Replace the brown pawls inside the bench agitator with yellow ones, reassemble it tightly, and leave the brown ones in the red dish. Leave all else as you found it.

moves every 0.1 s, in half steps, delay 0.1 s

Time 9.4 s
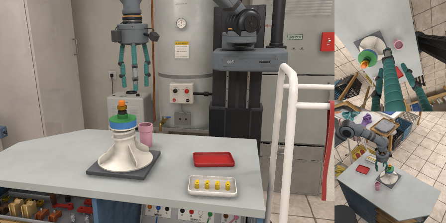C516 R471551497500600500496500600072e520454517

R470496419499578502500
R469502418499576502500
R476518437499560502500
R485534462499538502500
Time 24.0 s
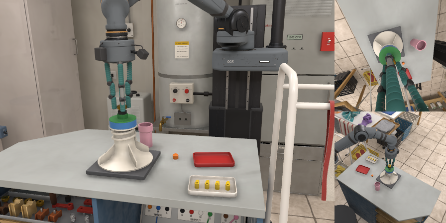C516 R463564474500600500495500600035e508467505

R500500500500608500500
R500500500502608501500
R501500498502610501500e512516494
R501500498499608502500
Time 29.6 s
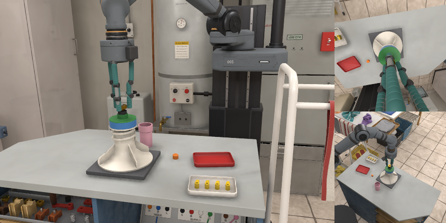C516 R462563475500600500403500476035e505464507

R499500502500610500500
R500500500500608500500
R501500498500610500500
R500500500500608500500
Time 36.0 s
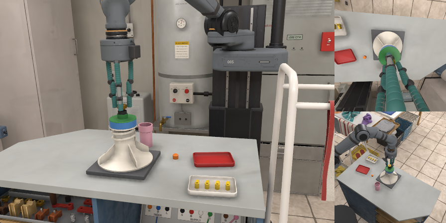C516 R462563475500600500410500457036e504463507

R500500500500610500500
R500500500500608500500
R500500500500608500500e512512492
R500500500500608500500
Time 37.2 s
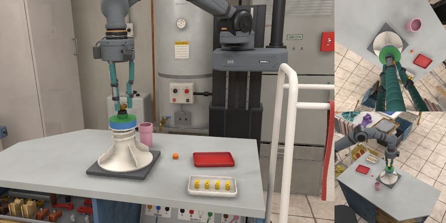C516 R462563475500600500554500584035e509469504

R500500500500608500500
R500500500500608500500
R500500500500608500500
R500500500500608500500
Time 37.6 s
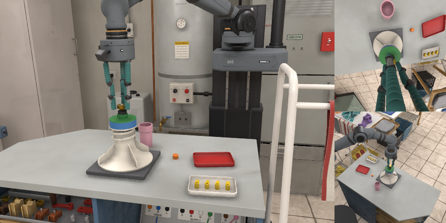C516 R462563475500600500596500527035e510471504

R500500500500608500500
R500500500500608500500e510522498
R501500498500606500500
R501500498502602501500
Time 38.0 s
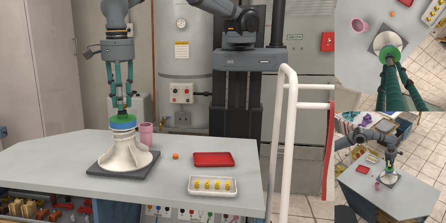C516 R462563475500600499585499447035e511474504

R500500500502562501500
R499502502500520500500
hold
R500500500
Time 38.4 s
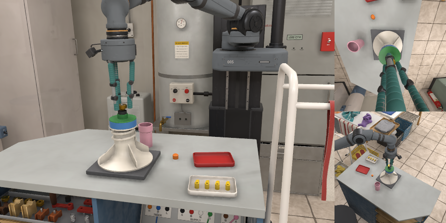C516 R462563475500600500550500413035e512476503

R501500498500498500488
R500500500500496500500
R500500500500486500500
R497500500500448500500
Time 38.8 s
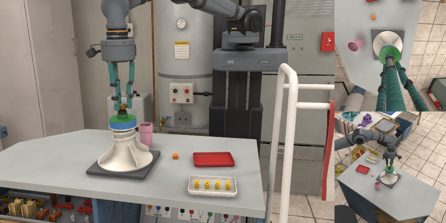C516 R463563475500600500551500414029e512476503

R497498500500410500500
R497498500500392500493
R498498499500390500500
R498498499500392500500
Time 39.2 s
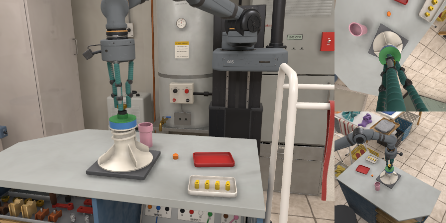C516 R463563475500600500590500456028e511474504

R498498499500392500500
R498498499500392500500
R498498499500392500500
R498498499500392500500
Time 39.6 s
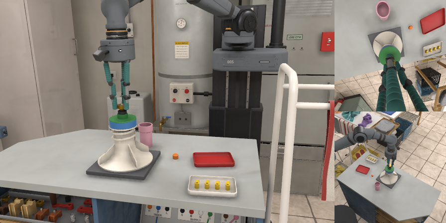C516 R463563475500600500593500537027e510471504

R498498499500390500500
R498498499500392500500
R498498499500392500500
R500498497500392500500
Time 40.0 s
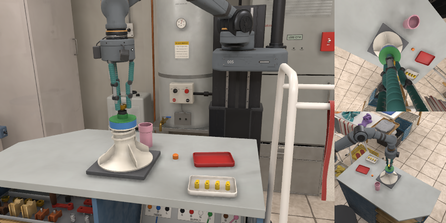C516 R462563475500600500526500597027e508467505

R501498498500392500500
R501498498500390500500
R500498500500390500500
R500498500500390500500
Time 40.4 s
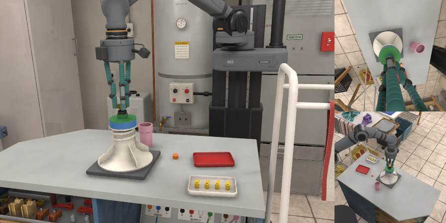C516 R462563475500600500455500589027e507466505

R500498500500392500500
R500498500500392500500
R500498500500392500500
R500498500500392500500
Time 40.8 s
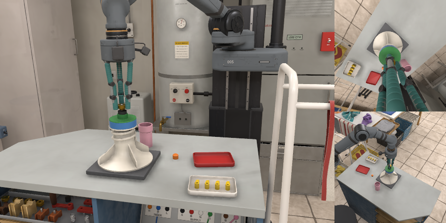C516 R462563475500600500401500517027e505463507

R500498500500392500500
R500498500500392500500
R500498500500392500500
R498498499500390500500
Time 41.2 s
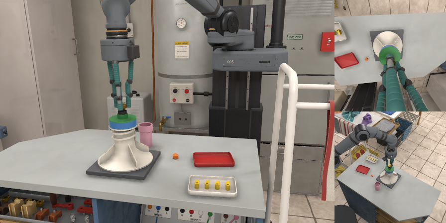C516 R463563475500600500421500439027e503462508

R497498500500398500500e499498502
R497498500500438500500
R498498499500476500500
hold
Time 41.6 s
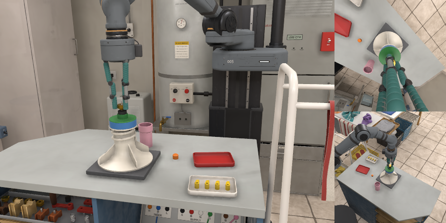C516 R463563475501600500467500406027e503462508

hold
R497498500499506502510
R497498500499518502507
R497500500500554500500
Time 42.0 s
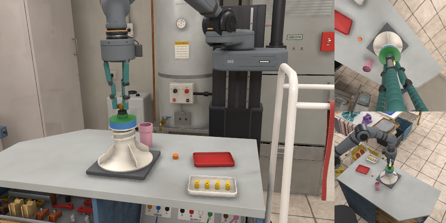C516 R463563475500600500468500405029e503462508

R500502500501590498500
R501500498500606500500
R503500500500608500500
R502500501500608500500
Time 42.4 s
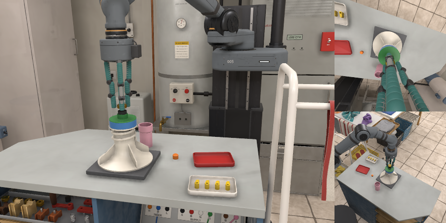C516 R462563474500600500421500439035e504462507

R500500503500608500500
R500500500500610500500
R500500500500608500500
R500500500500608500500
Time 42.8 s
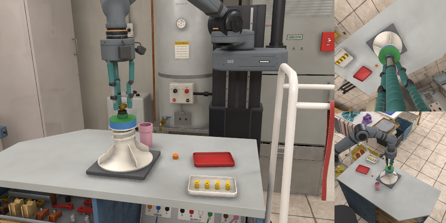C516 R462563475500600500404500527035e506464506

R500500500500608500500
R500500500500608500500
R500500500500608500500
R500500500500610500500
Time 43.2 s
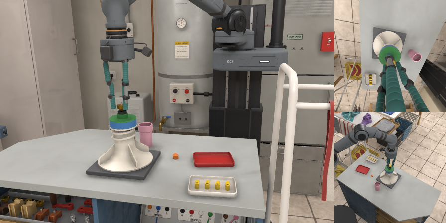C516 R462563475500600500454500589035e507466505

R500500500500608500500
R500500500500606500500
R500500500502610501500e514514496
R500500500500610503500
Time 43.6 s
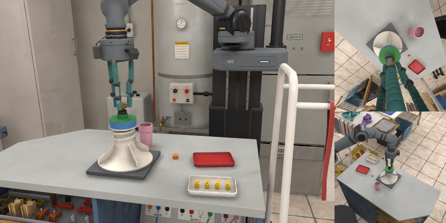C516 R462563475501600500525500597035e508467505

R501500498499608502500
R500500500500606500500
R499500502500608500500
R500502500500608500500
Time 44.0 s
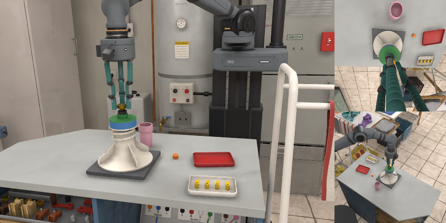C516 R463562475500600500588500547035e510470504

R500500500500610500500
R500500500500608500500
R500500500500600500500
R500500500500562500500
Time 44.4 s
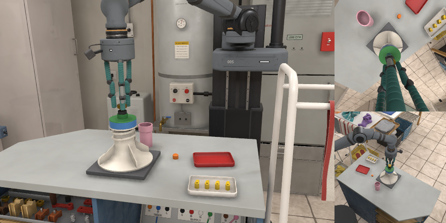C516 R463563475500600500591499458035e511473504

R500500500502522501500
hold
hold
R500500500500494500488
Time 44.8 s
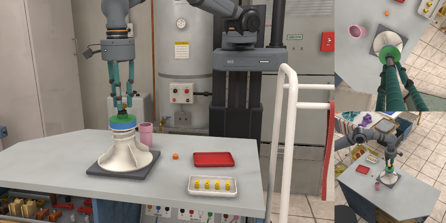C516 R463563475500600500581500441035e512474504

R500500500500484500500
R500500500500448500500
R500500500500410500500
R499498502500394500500
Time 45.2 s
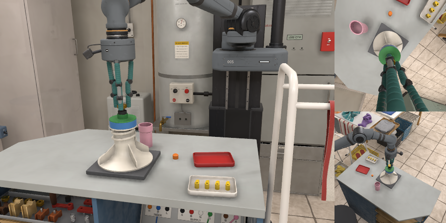C516 R463563474500600500591500458028e511473504

R499498502501392498493
R499498502501392498500
R499498502500390500500e496494502
R499498502500392500500
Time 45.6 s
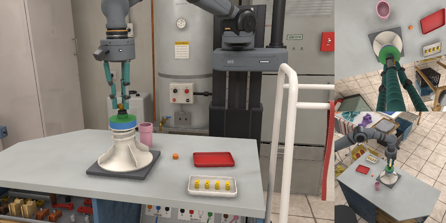C516 R463563474500600500593500537027e510470504

R499498502500392500500
R497498500500392500500
R497498500500392500500
R497498500500392500500
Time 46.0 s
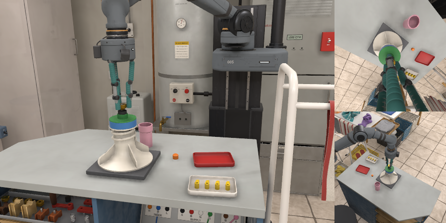C516 R463563475500600500535500594027e509468505

R498498499500392500500
R498498499500390500500
R498498499500390500500
R498498499500392500500
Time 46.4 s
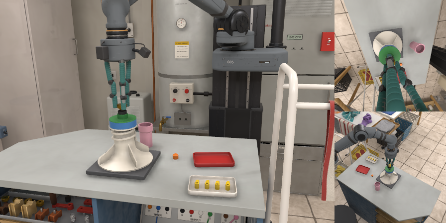C516 R463563475500600500454500589027e507466505

R498498499500392500500
R498498499500390500500
R498498499500392500500
R498498499500392500500
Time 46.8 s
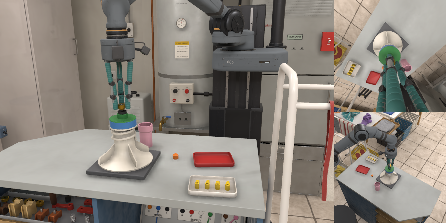C516 R463563475500600500401500516027e505463507

R500498497500392500500
R500498497500392500500
R500498497500392500500
R500498497500392500500
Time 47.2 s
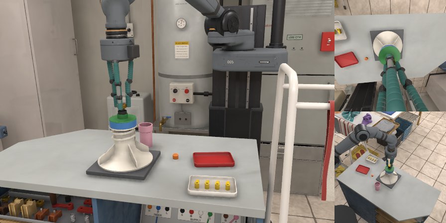C516 R462562475500600500415500447027e504463508

R500498497499400502500
R500498500499438502500
R500494500500478500500
hold
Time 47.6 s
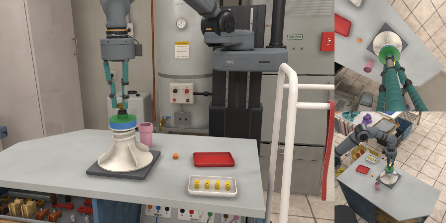C516 R462562475500600500467499406027e503461509

hold
R500500500
hold
R500498500
R500486500
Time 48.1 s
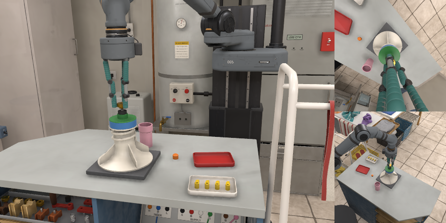C516 R462562475500600500469500405027e503462509

R501474498
R507460498
R515456494500502500500
R536466488500506500500
